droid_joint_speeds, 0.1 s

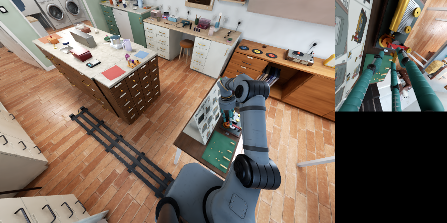R joints 5 -36 57 76 -48 80 138, 590 74 112, -5 -49 -87, 91 -39 17, 44. Torso joints 859. Base. Camera -2 211 821, 47 32 -82, 57 -82 0

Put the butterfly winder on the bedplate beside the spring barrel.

[-0.09, 0.06, 0.13, -0.20, -0.14, 0.05, 0.29, 0.73, 0.000, 0.000, 0.000, 0.00]
